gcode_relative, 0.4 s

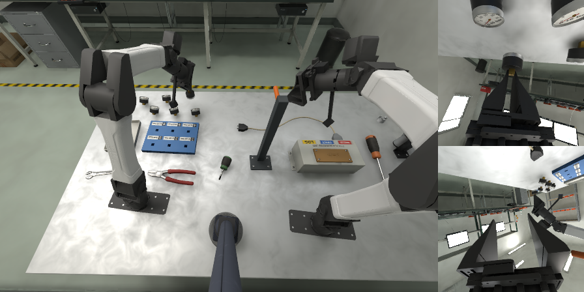R 425 -181 197, 51 69 -52, -81 59 -1, 64. L 536 220 83, 56 -24 -80, 28 96 -9, 10. Camera -91 9 632, 54 7 -84, 13 -99 0

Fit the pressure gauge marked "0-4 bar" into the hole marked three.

T1 G91 G1 X51.4 Y59.8 Z-4.6 A5.6 B6.9 C-4.9 S64.0
T2 G91 G1 X-33.5 Y2.8 Z20.4 A-9.1 B10.1 C7.9 S6.4
